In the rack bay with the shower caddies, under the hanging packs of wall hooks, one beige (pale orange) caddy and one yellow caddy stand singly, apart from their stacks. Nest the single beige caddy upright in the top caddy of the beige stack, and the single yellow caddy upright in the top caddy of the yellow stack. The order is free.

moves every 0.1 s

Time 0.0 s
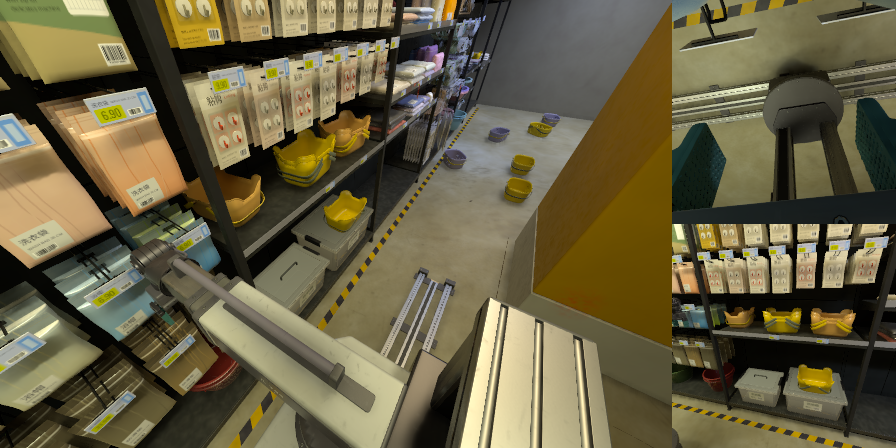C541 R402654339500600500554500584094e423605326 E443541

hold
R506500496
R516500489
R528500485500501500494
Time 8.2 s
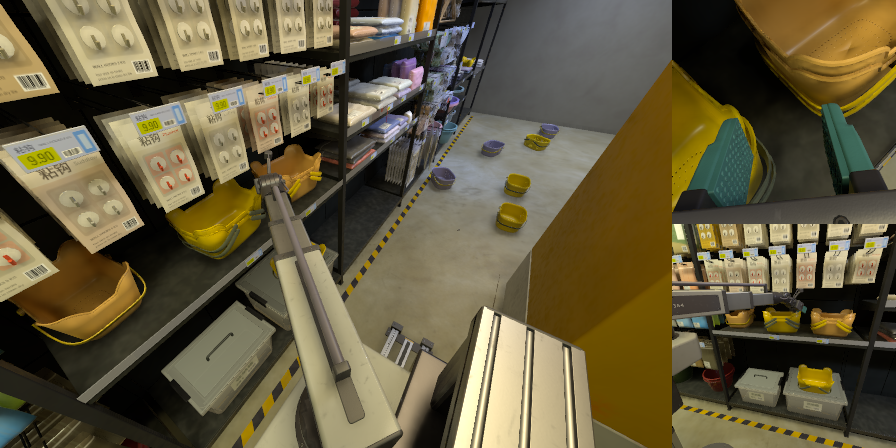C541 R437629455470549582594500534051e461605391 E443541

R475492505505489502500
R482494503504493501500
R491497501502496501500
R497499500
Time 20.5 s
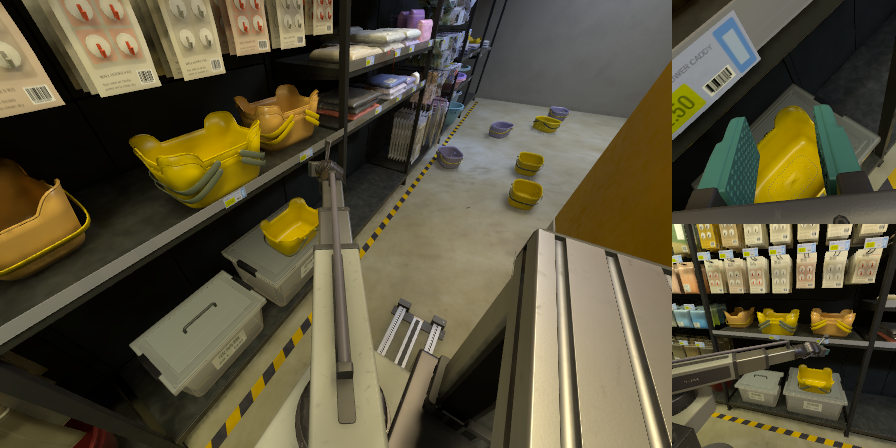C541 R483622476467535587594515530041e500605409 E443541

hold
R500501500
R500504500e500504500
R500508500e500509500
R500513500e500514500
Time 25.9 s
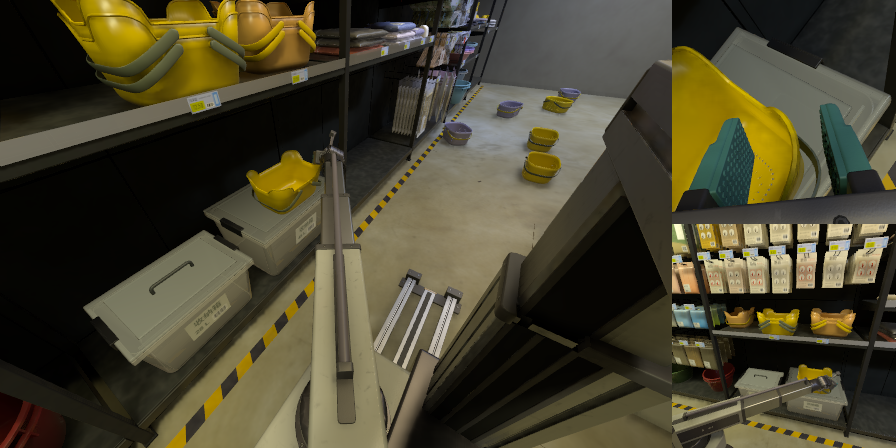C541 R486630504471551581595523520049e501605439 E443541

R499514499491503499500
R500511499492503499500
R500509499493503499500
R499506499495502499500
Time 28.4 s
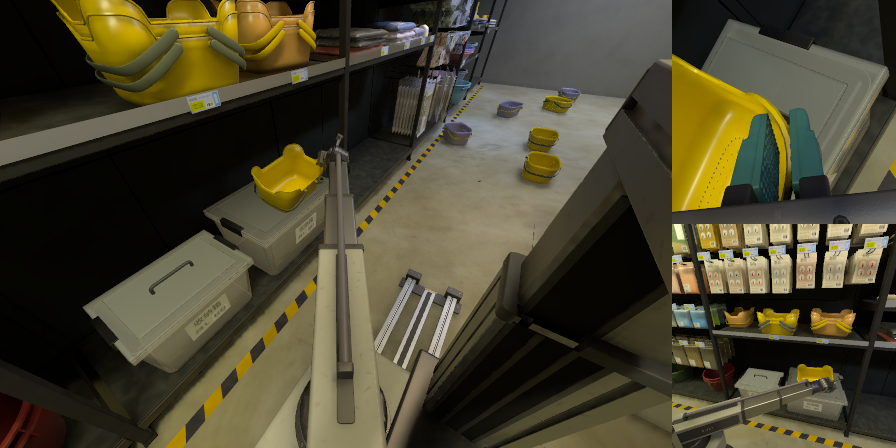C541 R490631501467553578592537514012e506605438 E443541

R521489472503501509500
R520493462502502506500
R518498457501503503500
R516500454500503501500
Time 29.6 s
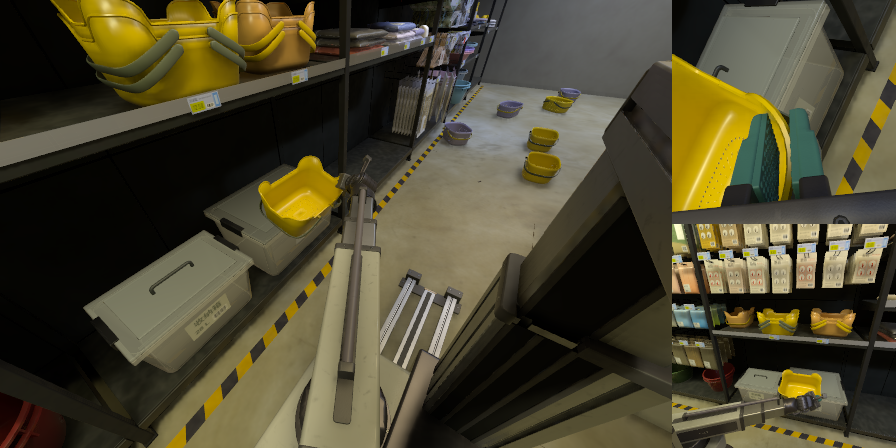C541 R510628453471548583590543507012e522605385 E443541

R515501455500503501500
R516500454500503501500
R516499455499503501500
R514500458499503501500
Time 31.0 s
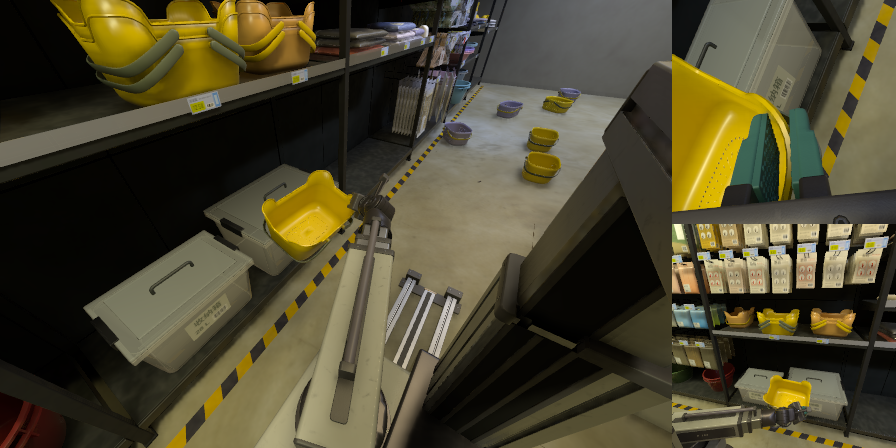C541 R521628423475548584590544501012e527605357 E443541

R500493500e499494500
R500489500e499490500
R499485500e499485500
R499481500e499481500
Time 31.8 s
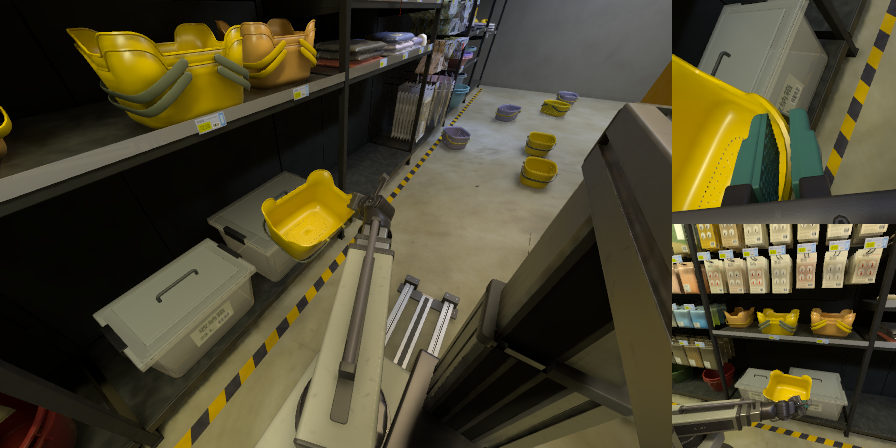C541 R520628423475547585590544502012e526605357 E443541

R500469500e500476498
R500471500e500476499
R500472500e500476499
R500472500e500476499
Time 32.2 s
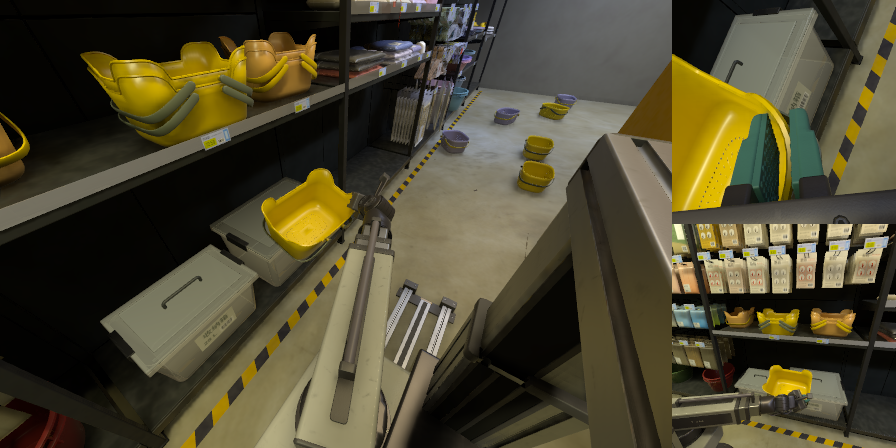C541 R520627423475546585590544502012e527605357 E443541

R500471500e500476499
R500471500e500476499
R500471499e500476499
R500471499e500476499
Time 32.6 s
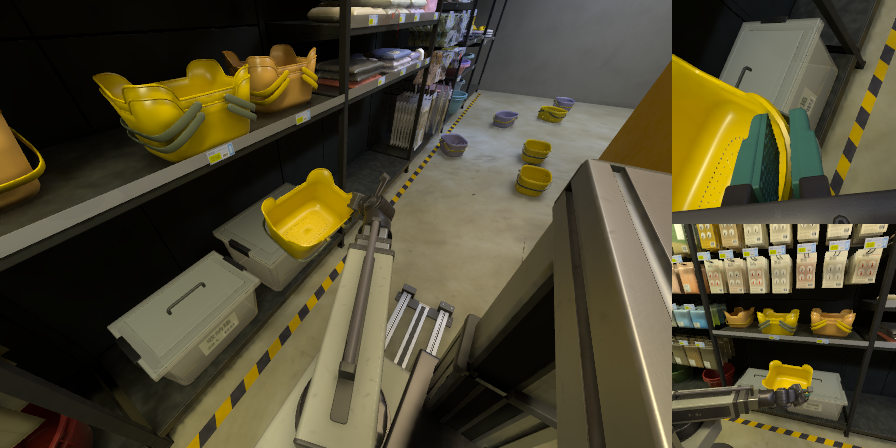C541 R520627423475546585590544503012e527605357 E443541

R500473500e500476500
R500473500e500476500
R500472500e500476500
R500471500e500476499
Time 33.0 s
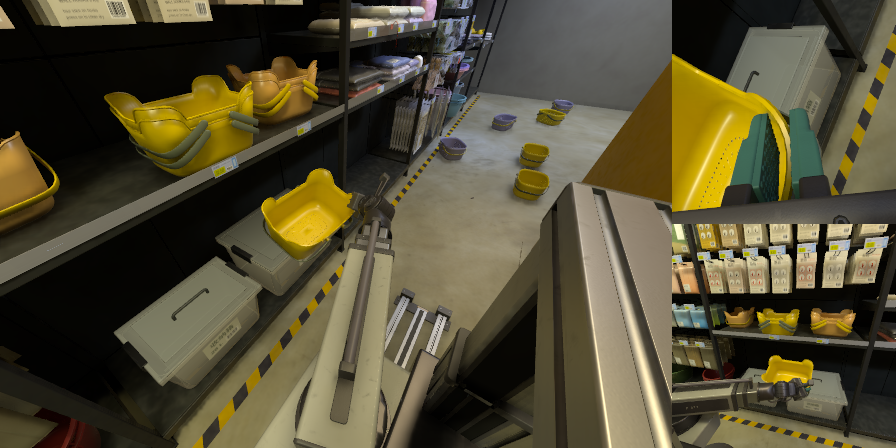C541 R520627423475546585590544502012e527605357 E443541

R500471500e500476499
R500471500e500476499
R500471500e500476499
R500472500e500476499
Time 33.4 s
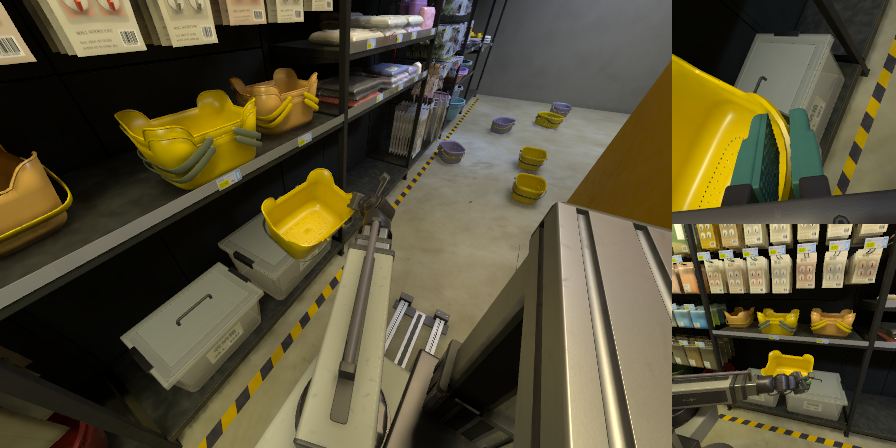C541 R520627423475546585590544503012e527605357 E443541

R500472500e500476499
R500472500e500476499
R500472500e500476499
R500472499e500476499
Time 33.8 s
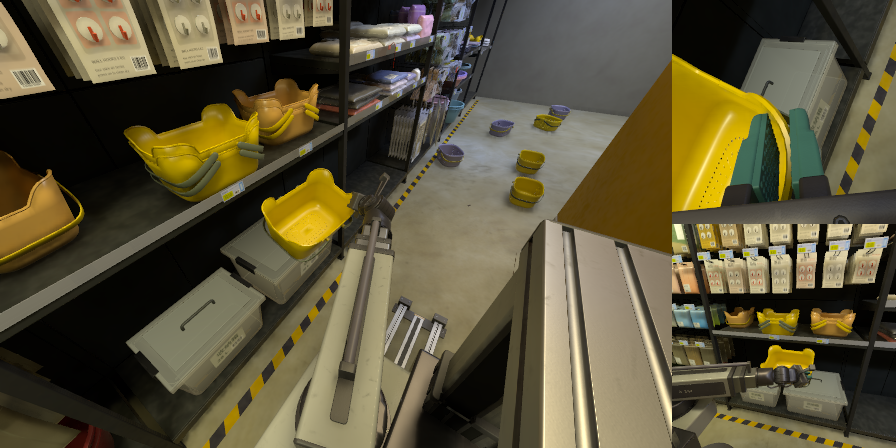C541 R520627423475546585590544502012e527604357 E443541

R500471499e500476499
R500471500e500476499
R500472500e500476500
R500472500e500476500
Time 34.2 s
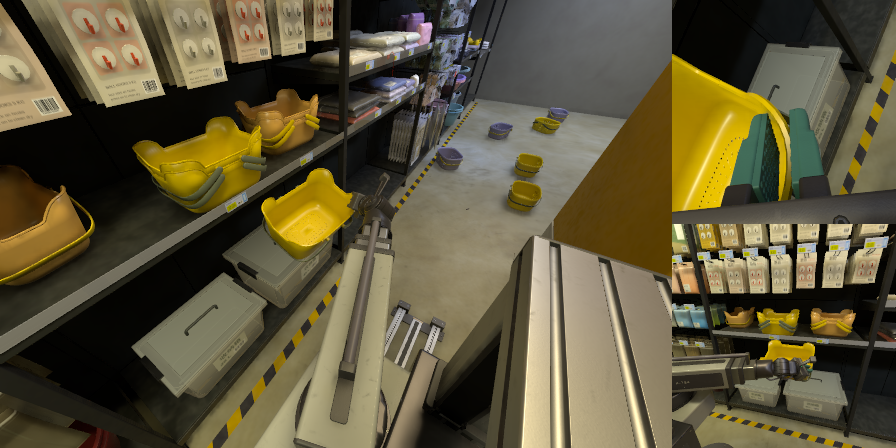C541 R521627423475546585590544502012e527605357 E443541

R500472500e500476499
R500472500e500476500
R500473500e500476500
R500475500e499476500
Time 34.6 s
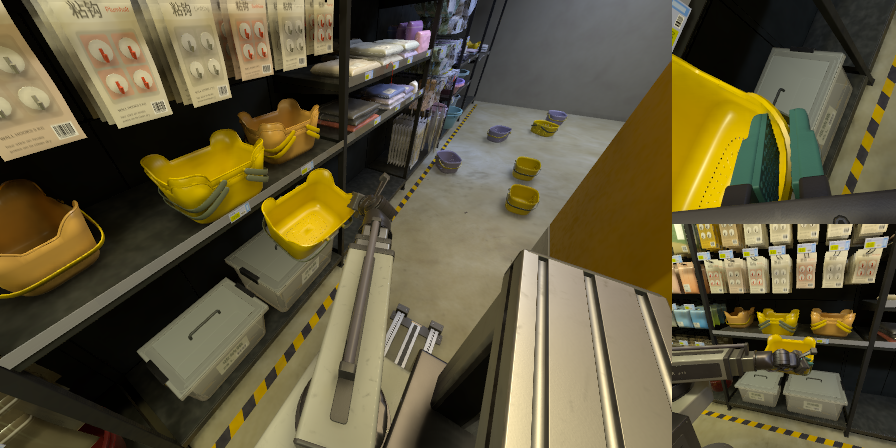C541 R521627423475546585590544502012e527605357 E443541

R500478500e499476501
R500482500e499481500
R500487499e499487500
R500493499e500493499
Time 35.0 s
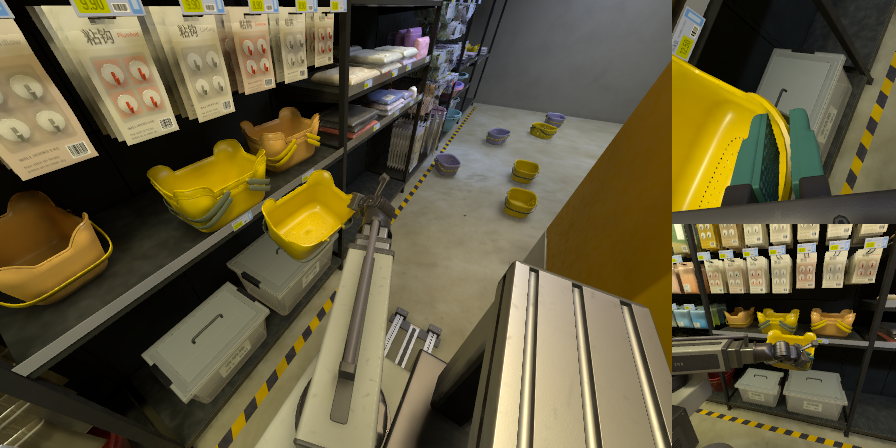C541 R521628423475548584590544502012e527604357 E443541

R500497500
hold
hold
hold
R500499499
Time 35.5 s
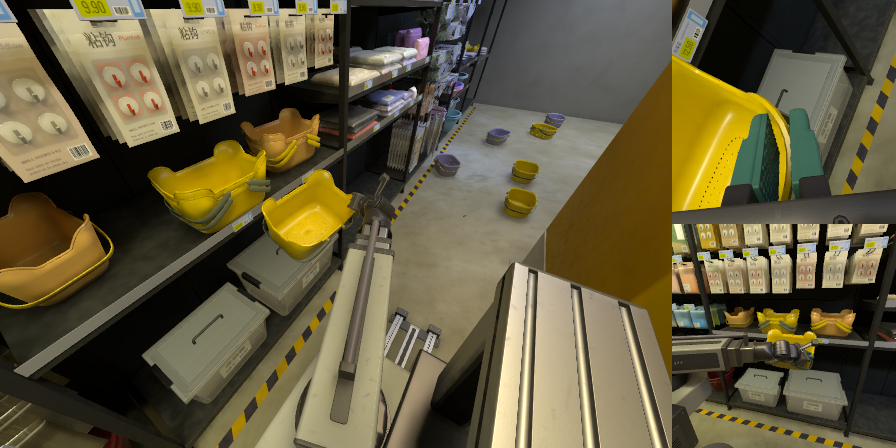C541 R521628423475548584590544502012e527605357 E443541

R500496499e499497499
R500493500e499493500
R500488500e499489500
R500485500e500486500
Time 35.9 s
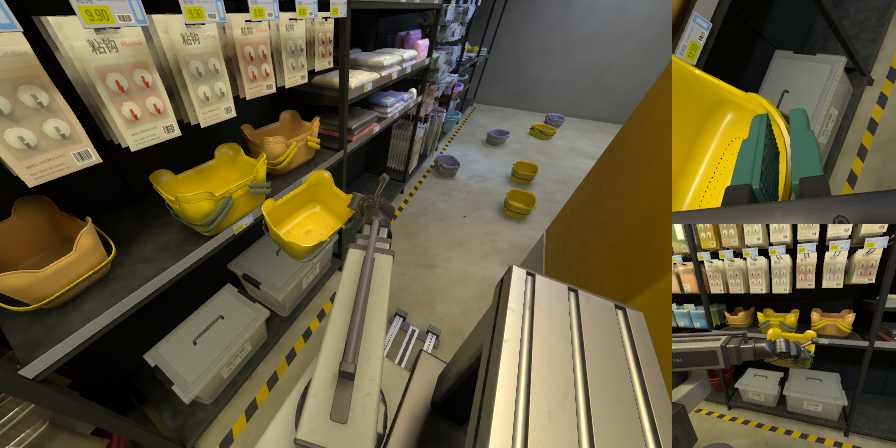C541 R521628423475548584590544502012e527606357 E443541

R500481500e500482499
R500478500e500479500
R500475500e499477499
R500471499e500476498
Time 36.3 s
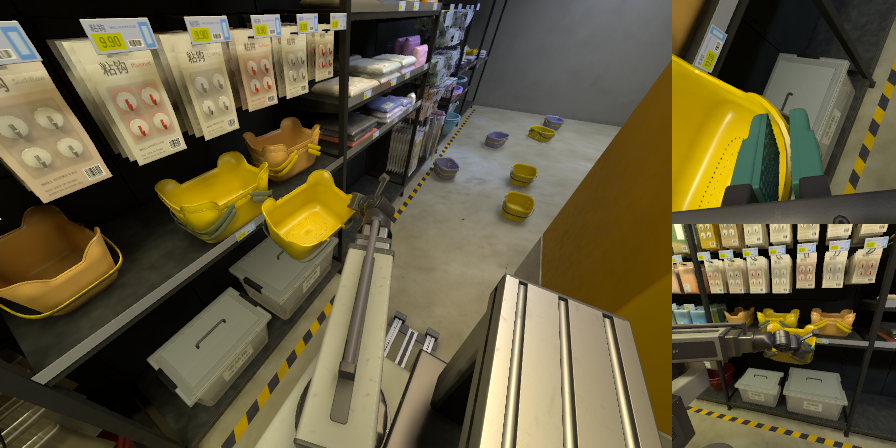C541 R521628423475547585590544502012e527606357 E443541

R500468500e500476497
R500469500e500476498
R500471500e499476499
R500473500e499476499
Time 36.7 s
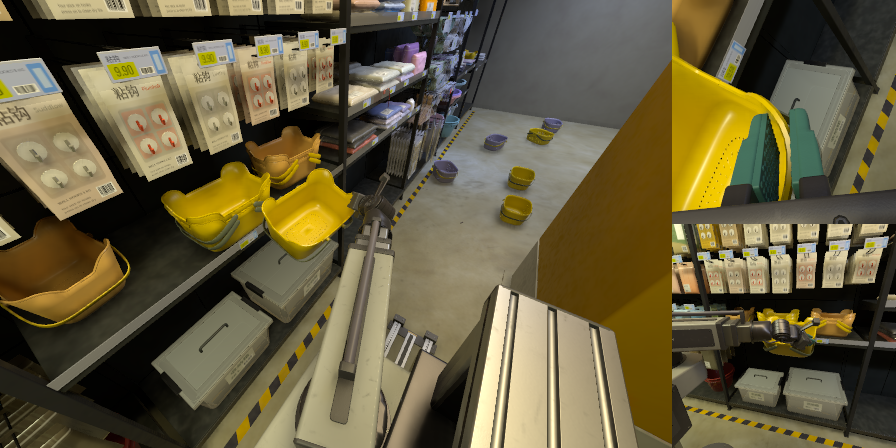C541 R521627423475546585590544502012e527606357 E443541

R500471500e499476499
R500472500e500476499
R500472499e500476499
R500472499e499476499
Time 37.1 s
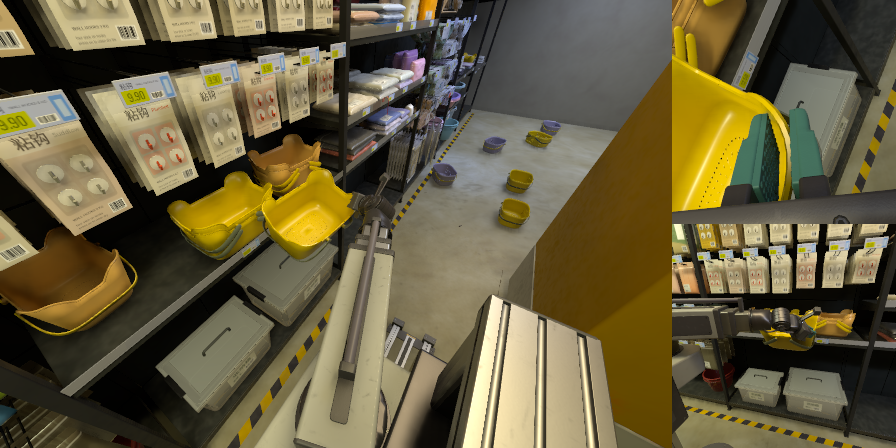C541 R521627423475546585590544502012e527605357 E443541

R500472500e499476499
R500471500e500476500
R500471500e500476499
R500471500e500476499
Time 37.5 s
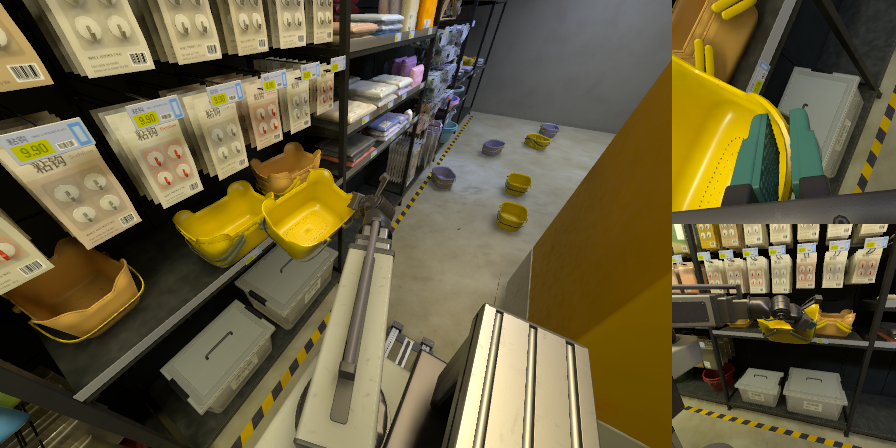C541 R521627423475546585590544503012e527605357 E443541

R500473500e499476500
R500473500e499476499
R500472500e499476499
R500471500e500476499
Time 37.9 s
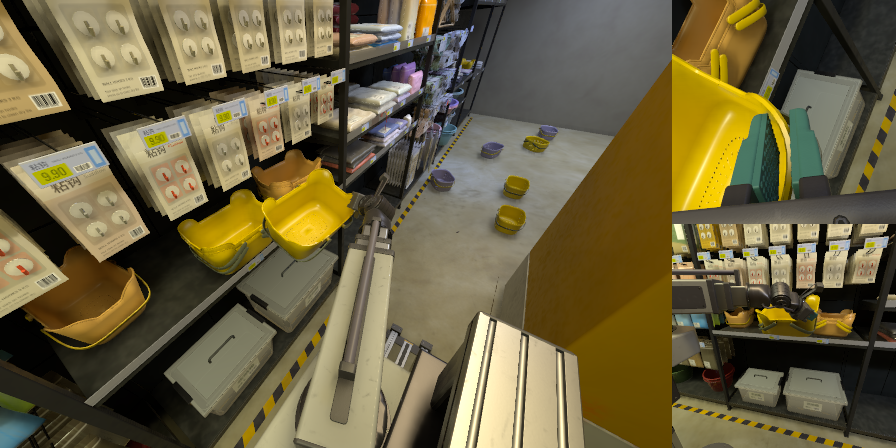C541 R521627423475546585590544502012e527606357 E443541

R500471499e500476499
R500472499e499476499
R500472500e499476499
R500471500e500476500
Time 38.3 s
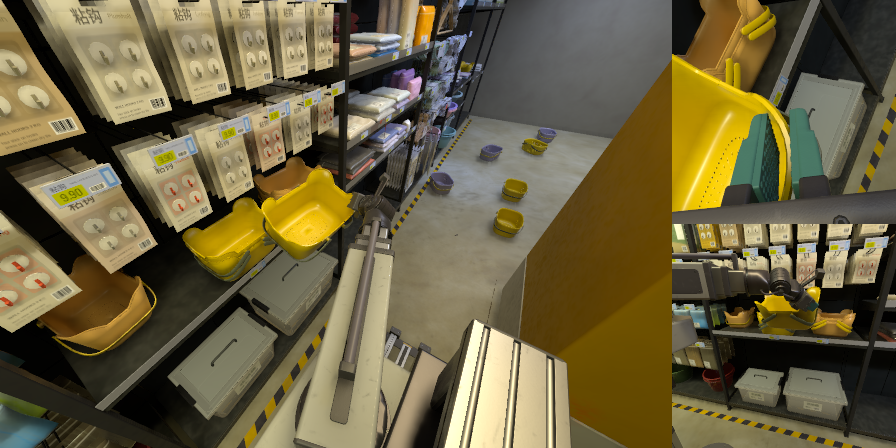C541 R521627423475546585590544502012e527606357 E443541

R500472500e500476500
R500472500e499476499
R500472500e499476500
R500473500e499476499
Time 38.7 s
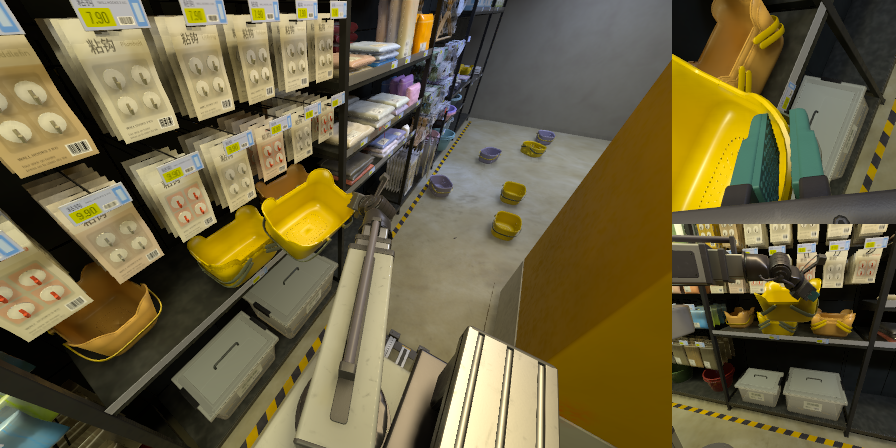C541 R521627423475546585590544502012e527606357 E443541

R500472499e499476499
R500471500e500476499
R500472500e500476499
R500472500e500476500
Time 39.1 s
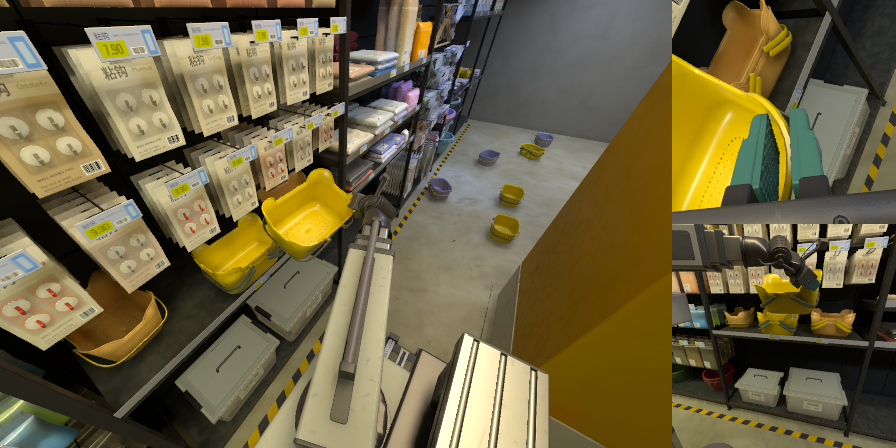C541 R521627423475546585590544502012e527606357 E443541

R500474499e499476500
R500478499e499476501
R500482500e499480501
R500487500e499487501
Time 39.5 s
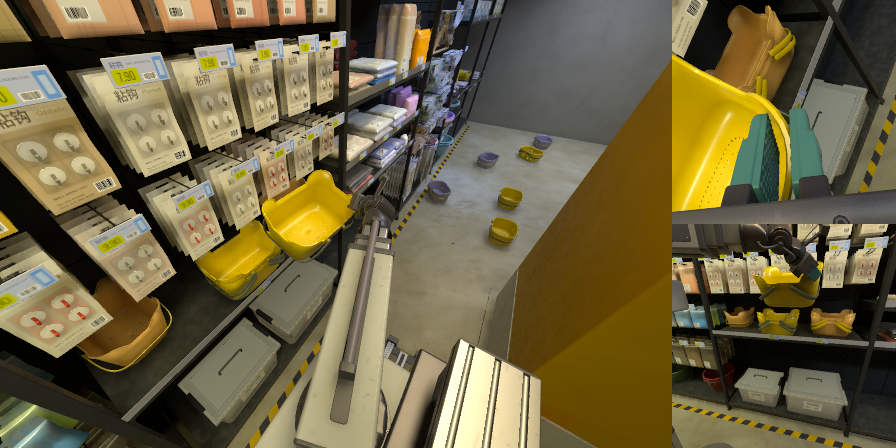C541 R521628423475548584590544501012e527605357 E443541

R499492500e499493500
hold
hold
hold
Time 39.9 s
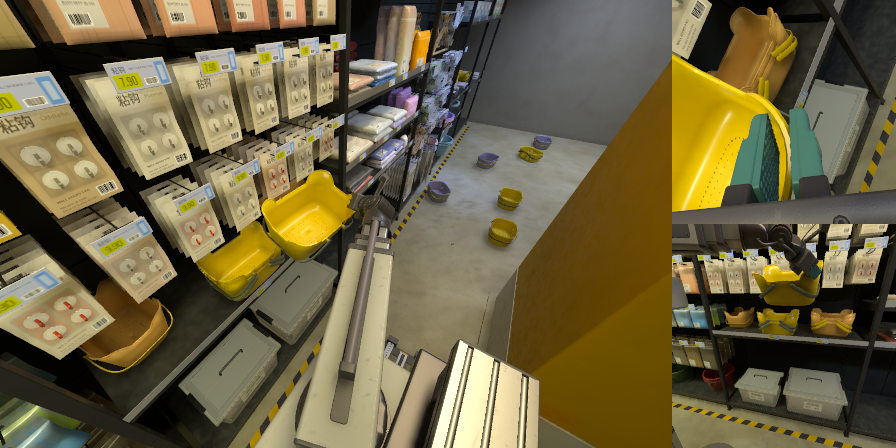C541 R520628423475548584590544502012e526605357 E443541

R490503497498500499500
R479507493496500496500
R467512488494499492500
R460514485492498491500
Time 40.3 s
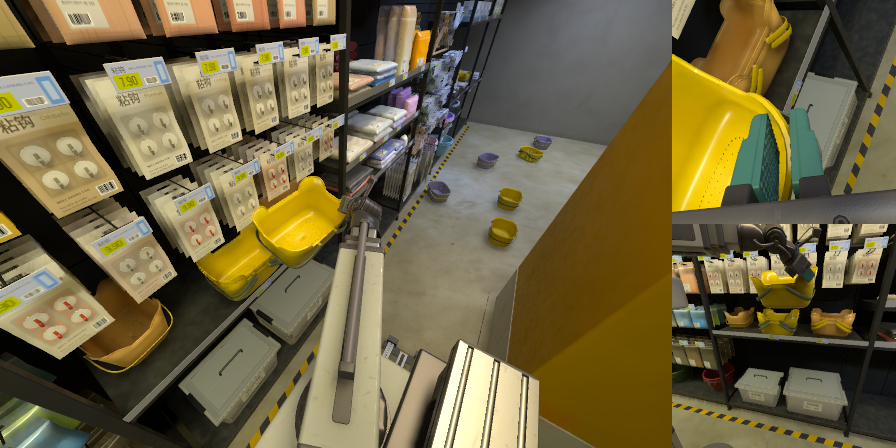C541 R511631420480554582594535499012e520605356 E443541

R456515484491498491500
R455515483491498491500
R456514483491497491500
R456514483491496492500
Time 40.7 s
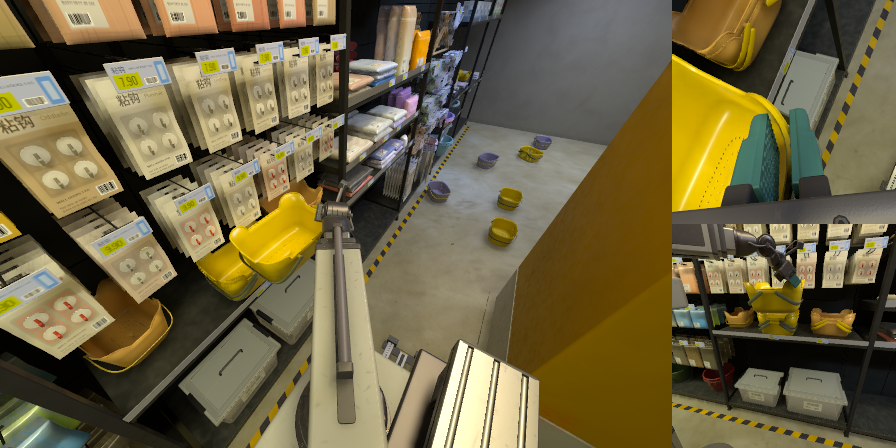C541 R494637413487566574598521499012e503605352 E443541

R456512489491497494500
R455509498493498495500
R455506511495498497500
R457505520496499498500
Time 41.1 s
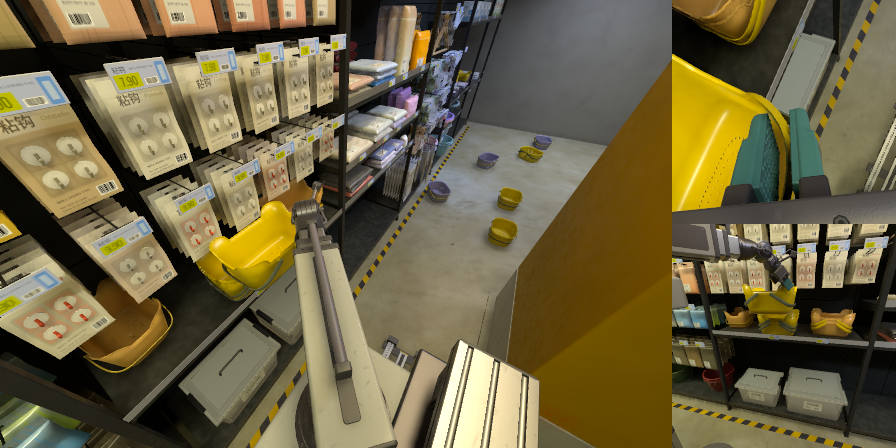C541 R476640414491572568599513500012e488605355 E443541

R460506525495499496500
R461507526494499494500
R460506527494499494500
R461504526496500497500
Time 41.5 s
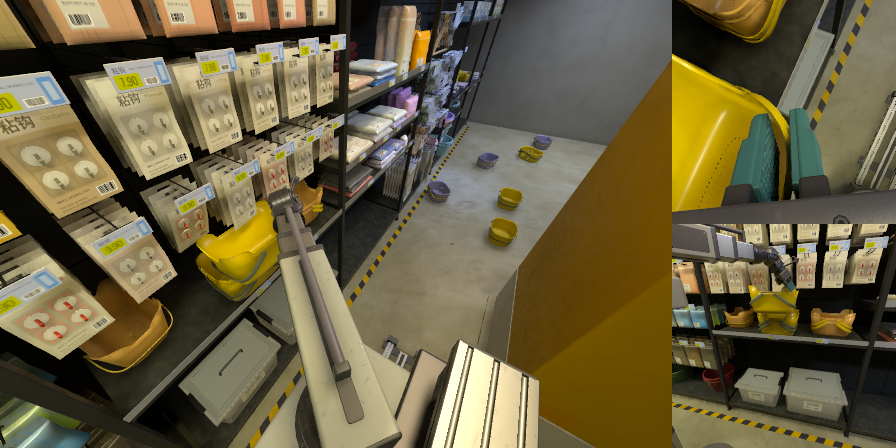C541 R461643425497577563600504499012e473605369 E443541

R466502523498500498500
R471502519
R476501515
R480500513
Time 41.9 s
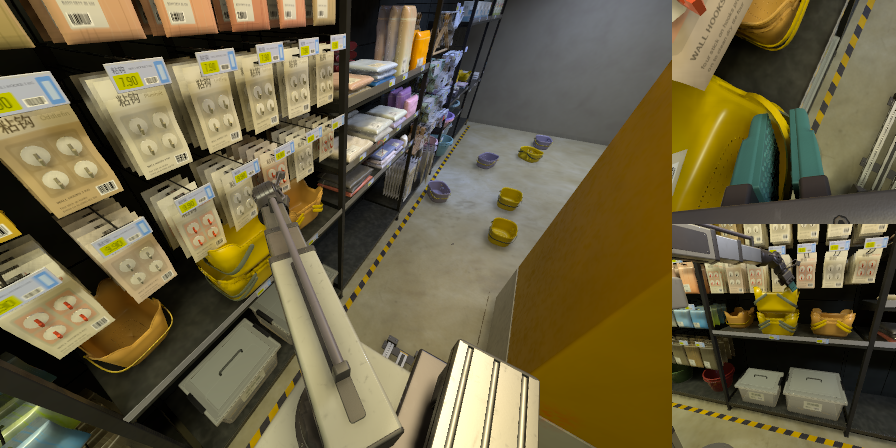C541 R450643432498578563600503499012e461605378 E443541

R485499510500500502500
R489499508
R494499504500500502500
hold
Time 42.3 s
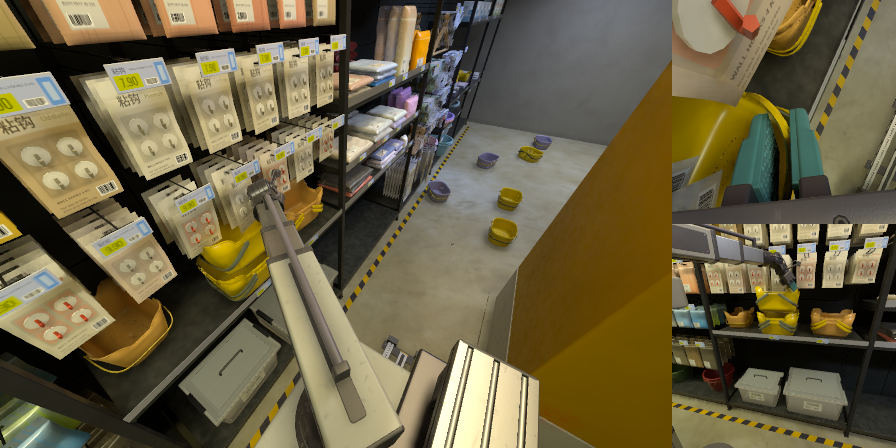C541 R446643435498578563600503499012e457605381 E443541

hold
hold
hold
hold
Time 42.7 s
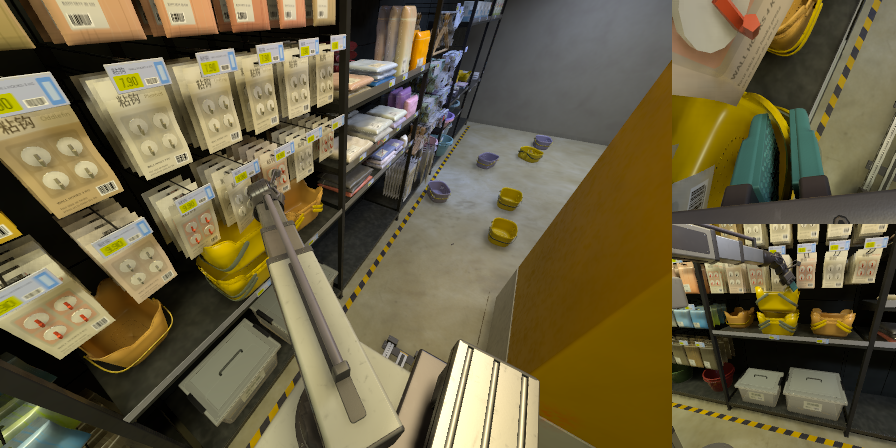C541 R446643435498577563600504499012e457605381 E443541

hold
hold
R500503499e500503500
R500509499e500509500
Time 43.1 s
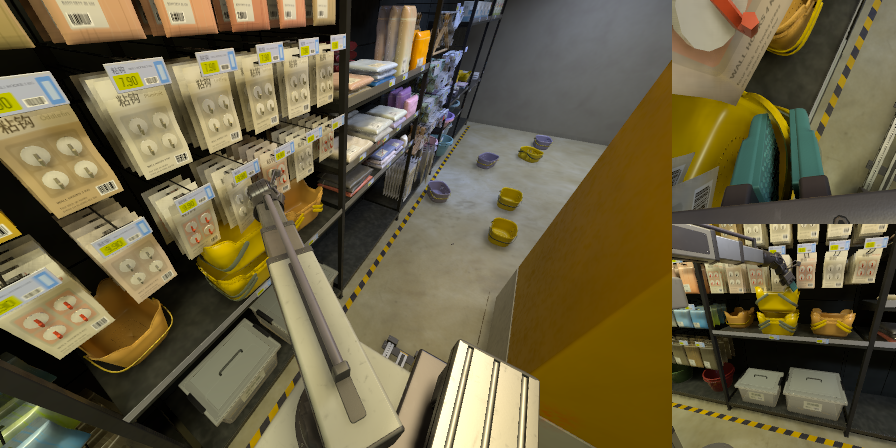C541 R446643435498577563600504499012e457604381 E443541

R500514500e500514500
R500514500e500514500
Re500509500
hold
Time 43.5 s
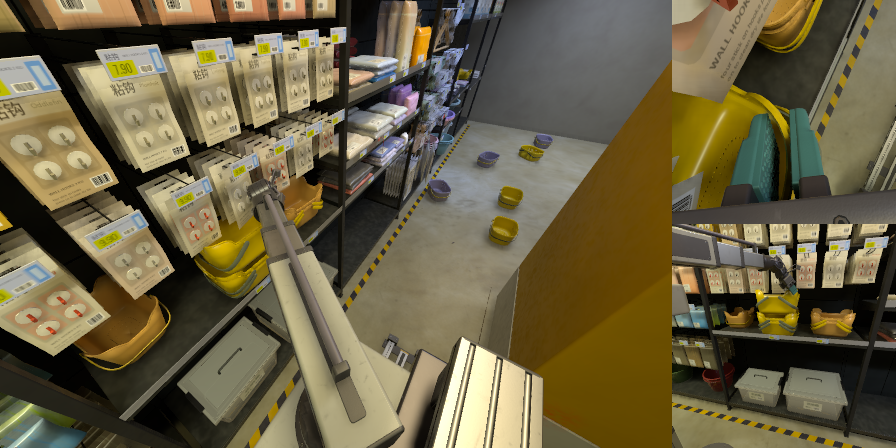C541 R446643435498577563600504499012e457605381 E443541

hold
hold
hold
R498499501500500503500
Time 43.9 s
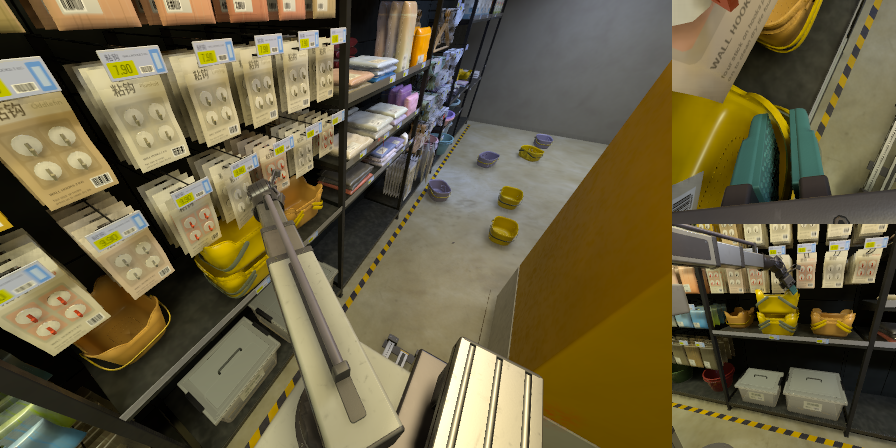C541 R446643435497577563600504499012e457605381 E443541

R496498502502500505500
R496497502502500505500
R497497502502500504500
R498498501
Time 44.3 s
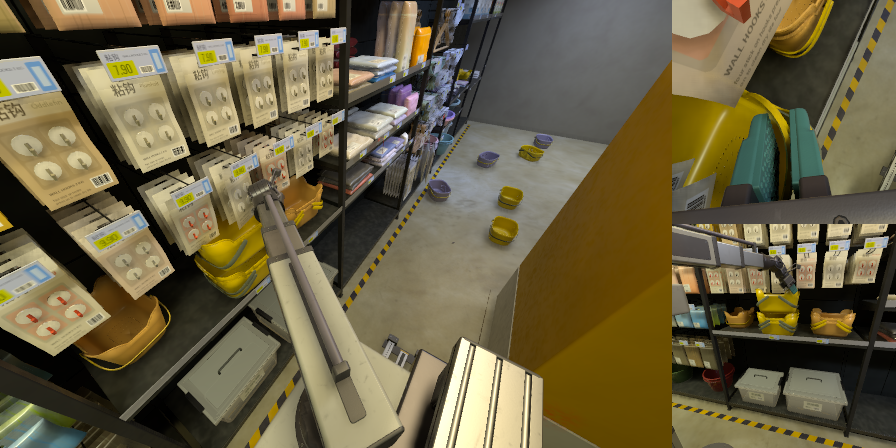C541 R444642436494575565600509499012e458605381 E443541

hold
hold
R500501500
R500505500e500506500
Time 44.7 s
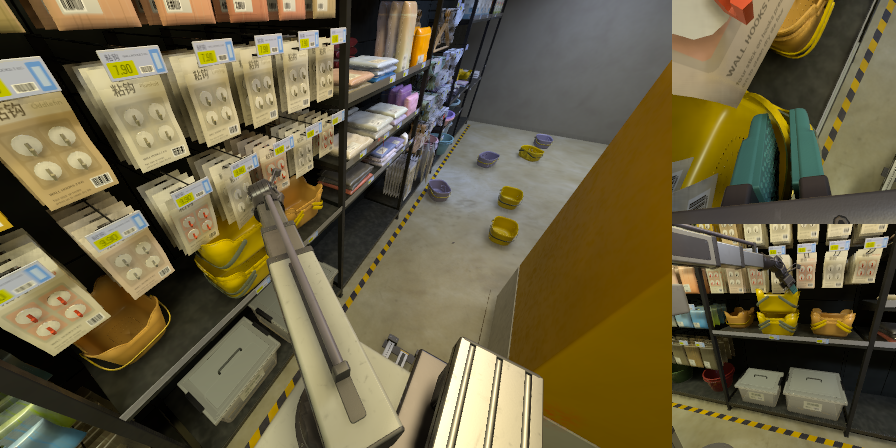C541 R444641436493575566600509499012e458605381 E443541

R500513500e500514499
R500519500500500501500e500520499
R500520500e500521499
R500514499e500514499
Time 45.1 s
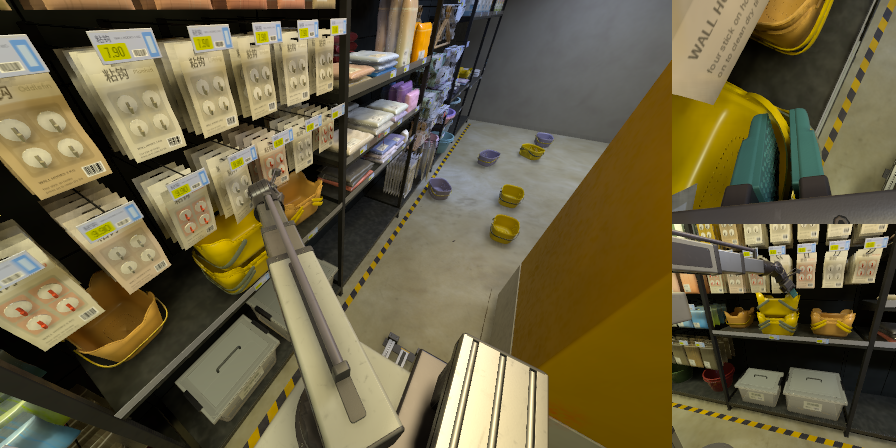C541 R444641436493575566600509499012e458604381 E443541

hold
hold
R500499500
hold
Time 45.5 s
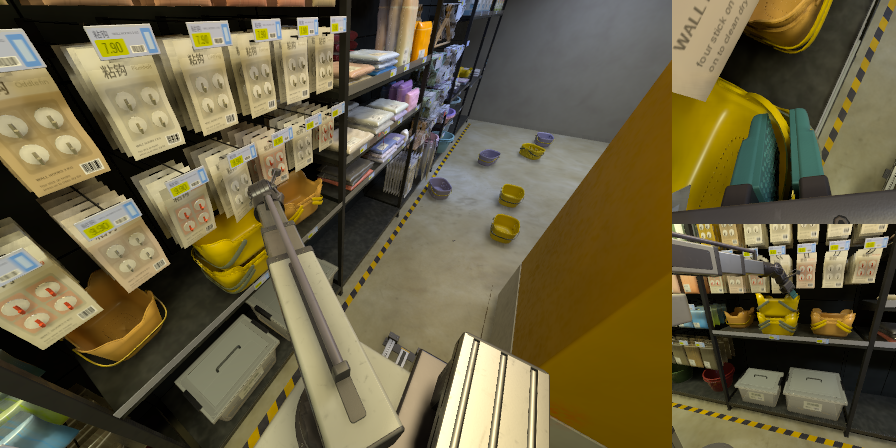C541 R444641436493575566600509499012e458605381 E443541

hold
hold
hold
hold
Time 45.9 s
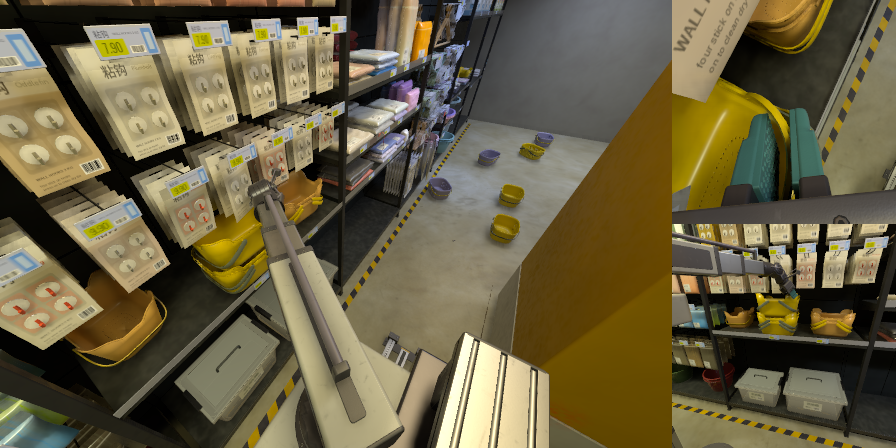C541 R444641436493575566600509499012e458605381 E443541

R500499501500500503500
R500497503501500504500
R501496505502500505500
R501496506503500504500
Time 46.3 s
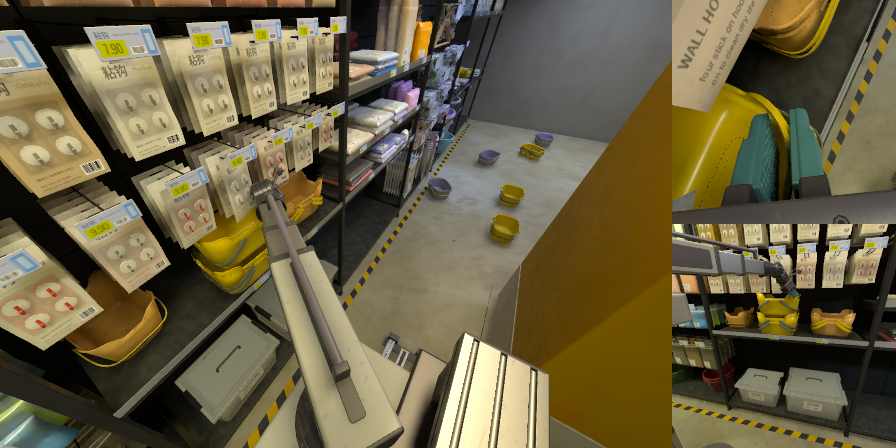C541 R444640437490573568599514500012e459605381 E443541

R500497505503500504500
R500498503502500503500
hold
hold
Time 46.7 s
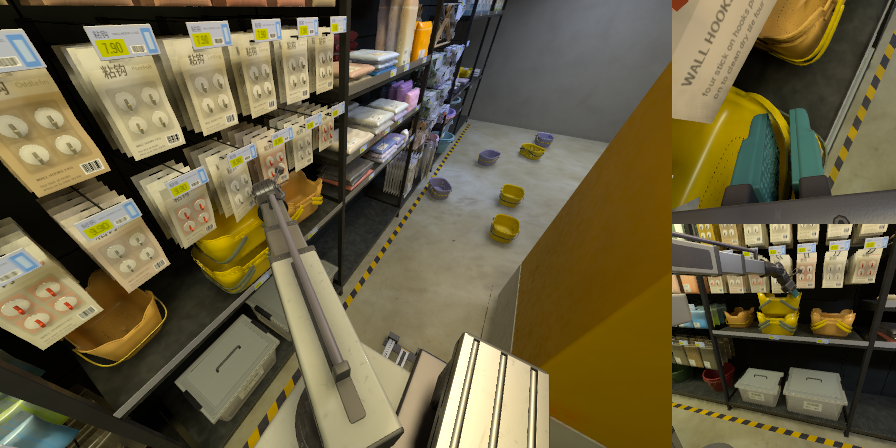C541 R444639439488571569599516500012e460605382 E443541

R500500500
hold
hold
hold
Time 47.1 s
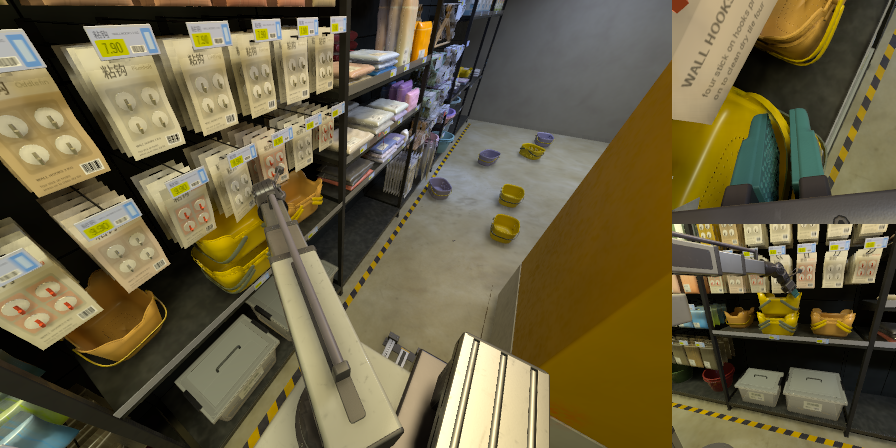C541 R444639439488571570599516500012e460605382 E443541

R500500500500500502500
hold
R500501499
R500506499e499507499
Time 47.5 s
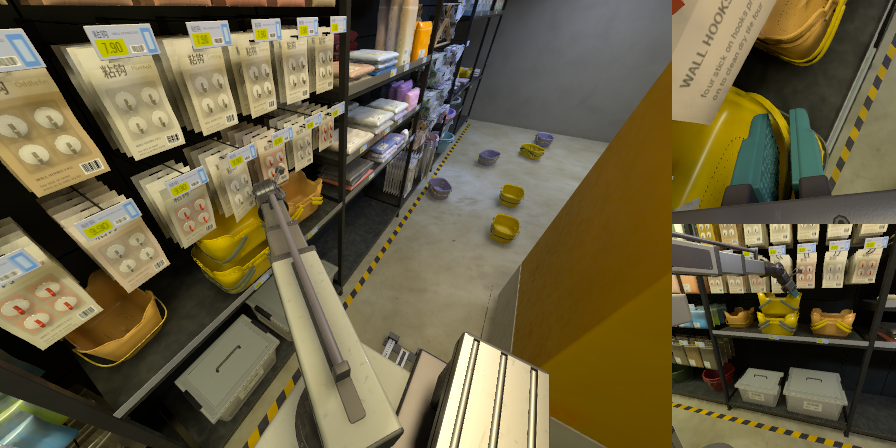C541 R445639439488571570599517500012e460605382 E443541

R499515500e499515500
R499523500e499521501
R500529500e499525502
R500532499e500525503
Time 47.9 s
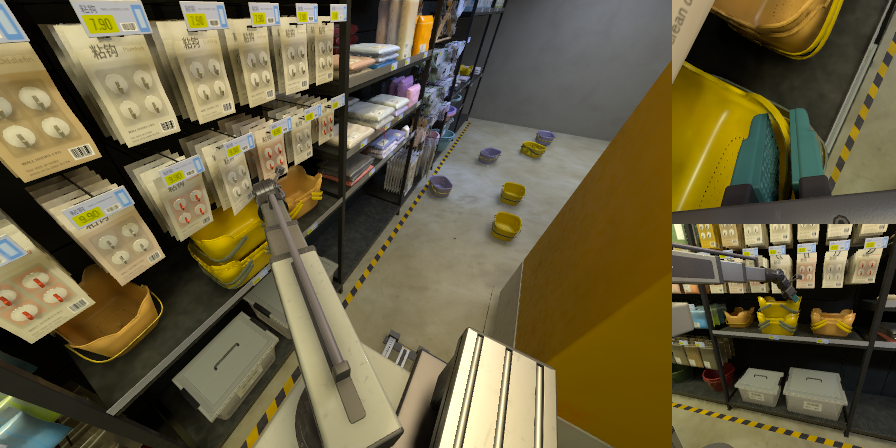C541 R444640439488571569599517500012e460604382 E443541

R500530500e500524502
R500529500e500524501
R500529500e500524501
R501527500e499524500
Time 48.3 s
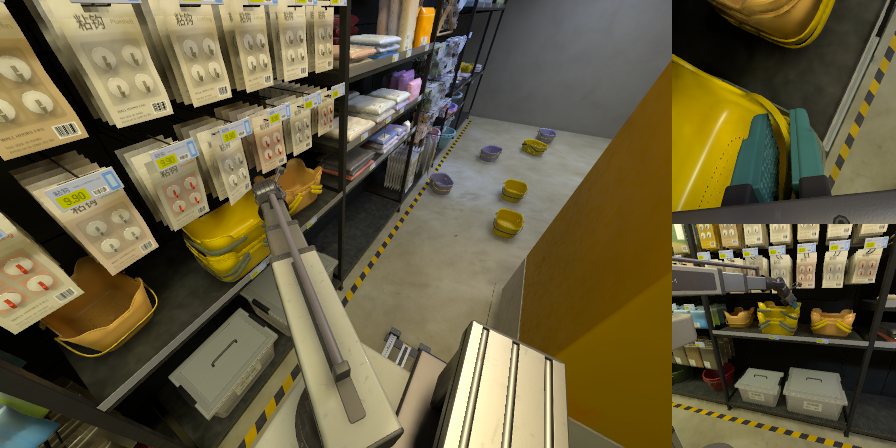C541 R444640439488572568599517500012e460604382 E443541

R500523500e500524498
R500514500e500517498
R500506500500500500500
hold
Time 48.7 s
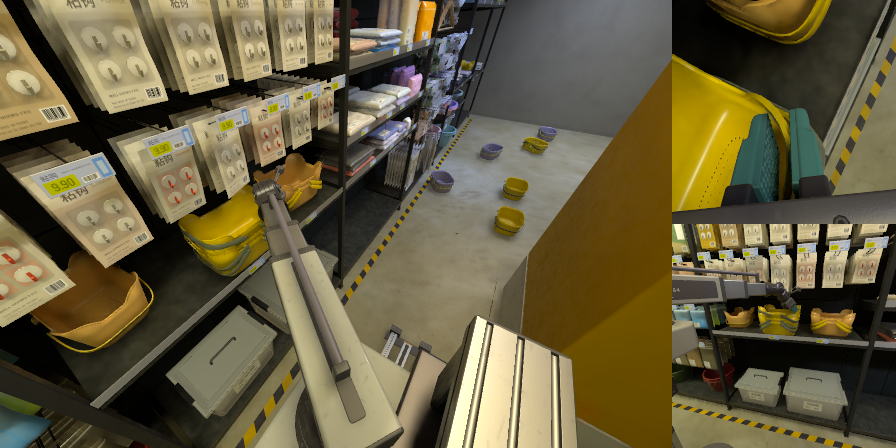C541 R444639439488571570599517500012e460605382 E443541

hold
hold
R499500501
R493500506500499501500
R486500513500498501500
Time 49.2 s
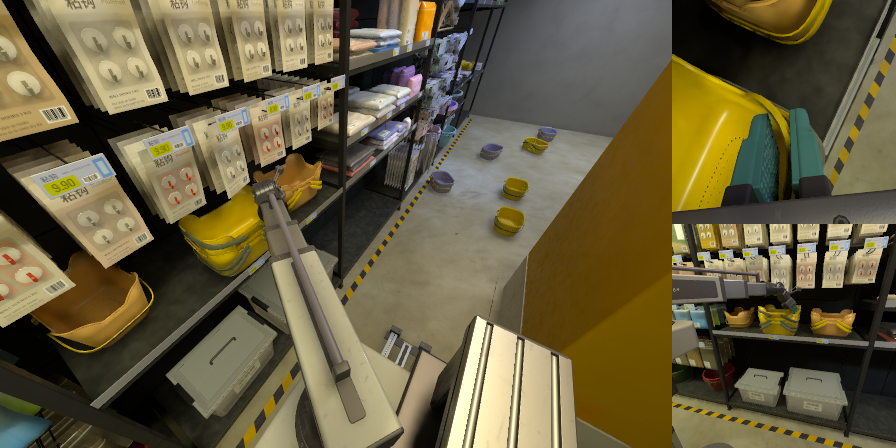C541 R443639439487571569599516501012e459605383 E443541

R481500517500497501500
R480500518500497501500
R480500517500496501500
R481500518500496501500
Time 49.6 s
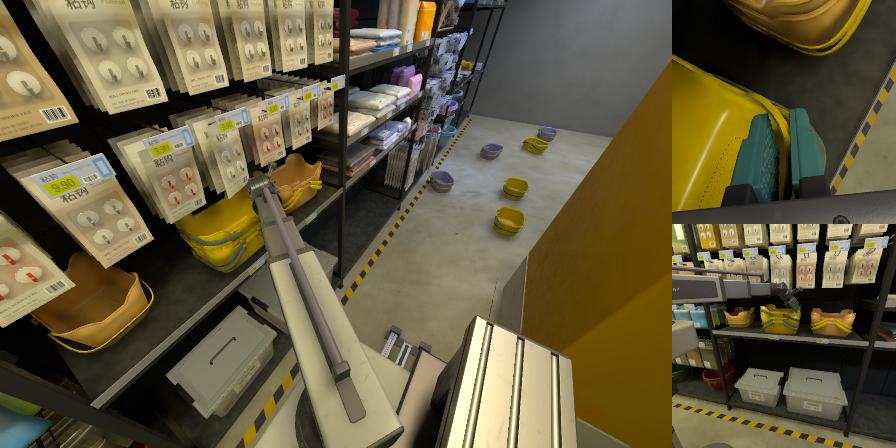C541 R436639446484571569598516506012e454605390 E443541

R481500517500496501500
R482500517500496501500
R485500513500497502500
R489500510500498501500
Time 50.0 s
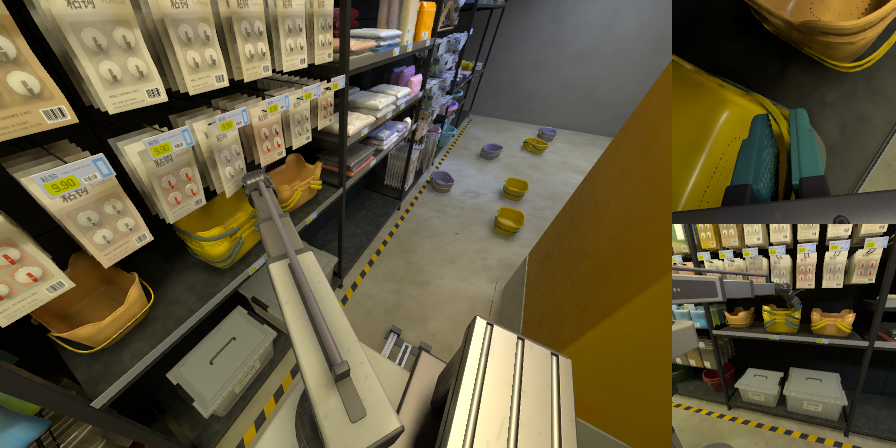C541 R430639452480571568598516512012e449605397 E443541

R494499505500499501500
hold
hold
hold
